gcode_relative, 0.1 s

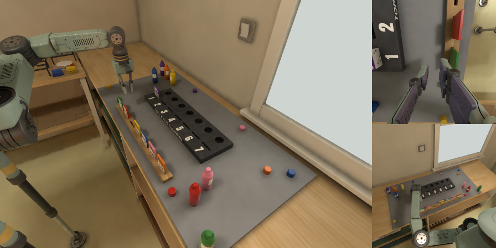R 650 247 133, 1 0 -100, -100 0 -1, 20. Base. Camera 431 -614 606, 43 64 -64, 84 -54 2

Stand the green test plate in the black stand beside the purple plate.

G91 G1 X-12.3 Y0.4 Z-3.3
